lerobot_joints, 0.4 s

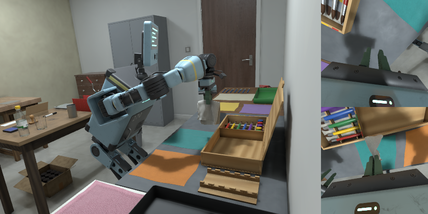R joints 144 12 -85 72 -75 104 -116, 559 -41 215, 0 0 -100, -1 -100 0, 3. L joints 144 46 -96 110 -75 93 -12, 489 212 132, 1 1 -100, -97 -25 -1, 22. Torso joints 278. Base. Camera 853 -1129 495, -45 86 -25, 89 44 -9
{"right_j1.pos": 143.9, "right_j2.pos": 12.0, "right_j3.pos": -85.1, "right_j4.pos": 72.5, "right_j5.pos": -74.8, "right_j6.pos": 103.6, "right_j7.pos": -116.1, "right_grip.pos": 2, "left_j1.pos": 144.5, "left_j2.pos": 46.3, "left_j3.pos": -95.6, "left_j4.pos": 109.9, "left_j5.pos": -75.3, "left_j6.pos": 93.4, "left_j7.pos": -12.0, "left_grip.pos": 20, "t1.pos": 277.8, "forward.pos": 0.0, "left.pos": 0.0, "turn_left.pos": 0.0}

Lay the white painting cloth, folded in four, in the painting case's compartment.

{"right_j1.pos": 143.9, "right_j2.pos": 11.8, "right_j3.pos": -85.1, "right_j4.pos": 72.3, "right_j5.pos": -74.9, "right_j6.pos": 103.6, "right_j7.pos": -116.1, "right_grip.pos": 4, "left_j1.pos": 144.4, "left_j2.pos": 46.4, "left_j3.pos": -95.6, "left_j4.pos": 109.9, "left_j5.pos": -75.4, "left_j6.pos": 93.4, "left_j7.pos": -12.1, "left_grip.pos": 20, "t1.pos": 277.8, "forward.pos": 7.6, "left.pos": -32.9, "turn_left.pos": 0.0}
